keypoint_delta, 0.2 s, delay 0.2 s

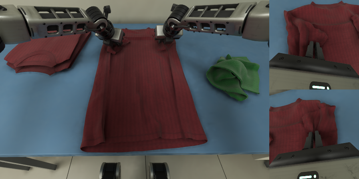R 140 336 583, -5 76 64, 100 0 8, 9. L -82 337 561, 23 76 60, 94 0 -35, 8. Base. Head 0 52. Camera 1156, 0 79 62, 100 0 0

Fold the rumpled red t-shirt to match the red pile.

R501499501504500500495500499 L501498501495501501503501498
